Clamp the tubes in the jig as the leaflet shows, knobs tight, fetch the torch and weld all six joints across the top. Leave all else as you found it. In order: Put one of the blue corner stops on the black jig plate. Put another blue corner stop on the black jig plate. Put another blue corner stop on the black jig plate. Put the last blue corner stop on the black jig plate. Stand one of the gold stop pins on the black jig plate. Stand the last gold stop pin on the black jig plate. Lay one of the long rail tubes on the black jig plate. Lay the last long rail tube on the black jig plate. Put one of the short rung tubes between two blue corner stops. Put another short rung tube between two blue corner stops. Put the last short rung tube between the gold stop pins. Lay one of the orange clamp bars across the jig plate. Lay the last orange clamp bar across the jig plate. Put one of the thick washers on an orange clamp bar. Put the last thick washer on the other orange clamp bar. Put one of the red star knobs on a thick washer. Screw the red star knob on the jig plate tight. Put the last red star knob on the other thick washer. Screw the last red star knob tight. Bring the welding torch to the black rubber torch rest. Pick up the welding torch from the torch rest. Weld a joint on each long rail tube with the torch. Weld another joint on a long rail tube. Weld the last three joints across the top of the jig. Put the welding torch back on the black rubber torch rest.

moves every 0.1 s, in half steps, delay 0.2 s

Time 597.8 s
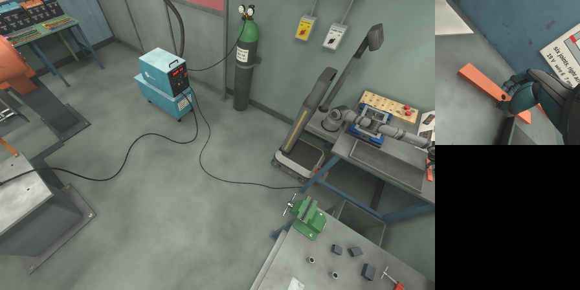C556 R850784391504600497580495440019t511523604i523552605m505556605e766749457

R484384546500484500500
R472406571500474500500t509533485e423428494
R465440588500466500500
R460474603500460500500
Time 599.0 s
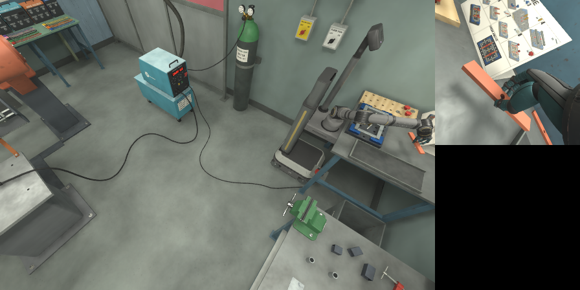C556 R834764436505600499600495493019t517522605i520553606m504553604e734729460

R438498667502436501500t501532485i501478491m500494498
R438498667502436501500
R439496665503436499500t496531486m500496499
R441496666502436501500
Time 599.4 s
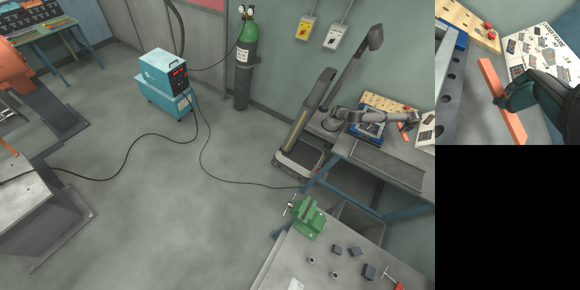C556 R825764462505600500596495527016t522524604i514554605m504551603e723730461

R442496664502436501500t494530487i503477490m500495498
R441496662502438501500
R445498646502444501500
R452498624504452502500t498531486m501491496
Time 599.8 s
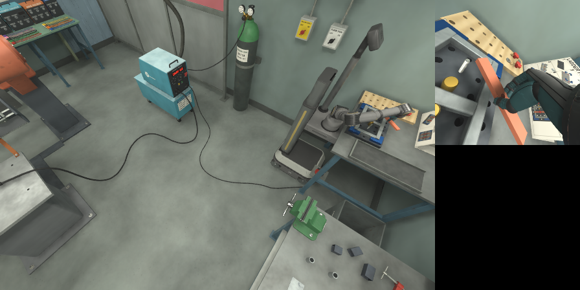C556 R816764487504600501582496557018t519524604i518555606m503553604e718733460

R465504593502464501500
R477510563503474499500t506531486m500487495
R487510536
R493506517t510531486i493481491
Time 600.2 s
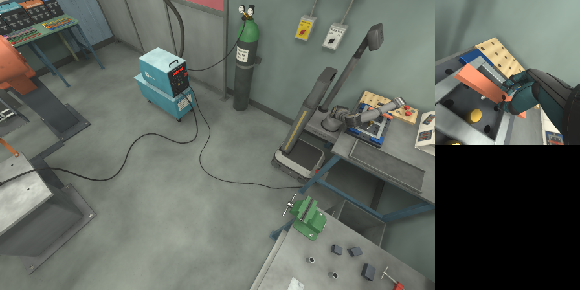C556 R809765506503600503566496575018t508523604i523551605m505557605e720735458

R497500505502498501500
hold
Rt509533486i491480491
hold
